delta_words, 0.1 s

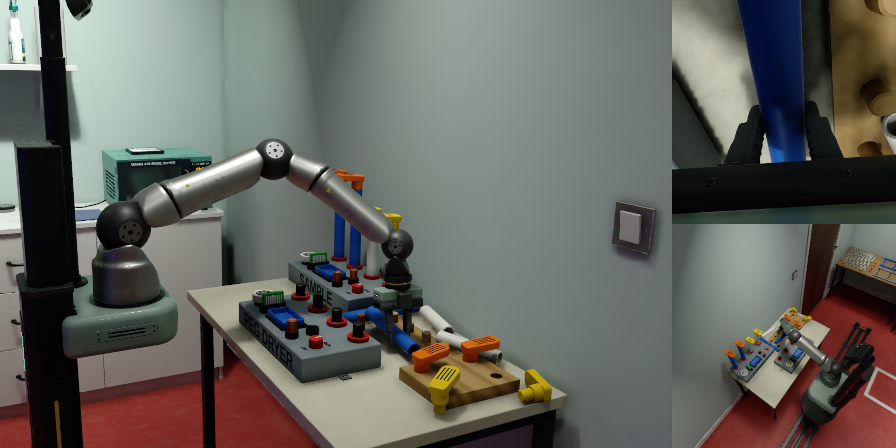R 163 629 1559, 4 99 -13, 93 1 36, 33. Base. Camera 662, 0 22 98, 100 -2 0

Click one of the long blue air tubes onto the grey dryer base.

R left 10 up 28 away 21 tipaway 6 ccw 1 tipleft 4 close 11
